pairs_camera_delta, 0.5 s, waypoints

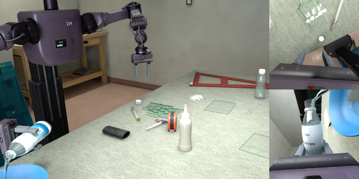R -316 158 850, 97 2 -22, 5 95 31, 48. L 45 -83 1497, 6 95 32, -95 15 -28, 56. Camera 552, -5 -95 -32

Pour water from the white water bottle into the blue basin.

R: position x=+0 y=-1 z=-1 rotation rx=+1.3 ry=+0.0 rz=-0.2 grip=-4 | L: position x=+0 y=+0 z=+0 rotation rx=+0.2 ry=+0.0 rz=-0.1
